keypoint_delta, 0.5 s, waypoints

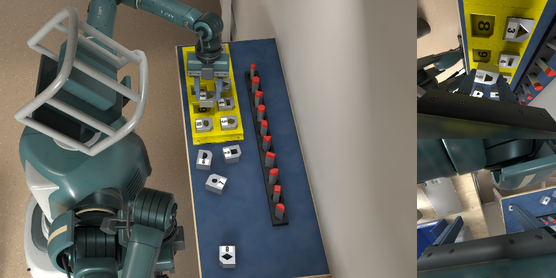R -95 1124 524, 0 100 0, -11 0 99, 110. L -10 1362 1134, -1 96 -26, 100 0 -4, 46. Base. Camera 1429, -1 81 59, 100 1 0

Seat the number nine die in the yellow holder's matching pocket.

R500500500 L478528514498500508518499491 B500500500
